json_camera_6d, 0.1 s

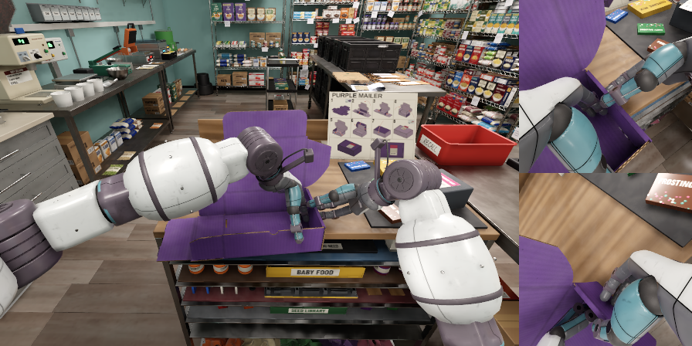R 156 93 700, -90 26 34, 42 36 83, 33, tips 25 33 152, 30 86 153, 6 88 153. L 107 135 669, 29 95 13, -22 20 -95, 114, tips 22 10 151, 32 -119 156, 7 -130 154. Base. Head 0 31. Camera 515, 0 -85 -52
{"right": {"position": [0.156, 0.093, 0.700], "rotation": [-0.096, -0.895, 0.436, 0.417, 0.361, 0.834], "gripper": 0.033, "thumb": [0.025, 0.033, 0.152], "index": [0.030, 0.086, 0.153], "middle": [0.006, 0.088, 0.153]}, "left": {"position": [0.107, 0.135, 0.669], "rotation": [0.931, -0.244, -0.271, -0.225, 0.201, -0.953], "gripper": 0.114, "thumb": [0.022, 0.010, 0.151], "index": [0.032, -0.119, 0.156], "middle": [0.007, -0.130, 0.154]}, "base": [0.000, 0.000, 0.000], "head": [0.000, 0.548]}

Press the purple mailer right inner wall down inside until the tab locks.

{"right": {"position": [0.149, 0.098, 0.701], "rotation": [-0.104, -0.893, 0.438, 0.391, 0.368, 0.844], "gripper": 0.017, "thumb": [0.024, 0.055, 0.146], "index": [0.030, 0.072, 0.150], "middle": [0.006, 0.081, 0.152]}, "left": {"position": [0.104, 0.137, 0.668], "rotation": [0.921, -0.245, -0.304, -0.260, 0.196, -0.946], "gripper": 0.114, "thumb": [0.020, 0.008, 0.151], "index": [0.040, -0.121, 0.156], "middle": [0.005, -0.131, 0.155]}, "base": [0.000, 0.000, 0.000], "head": [0.000, 0.549]}
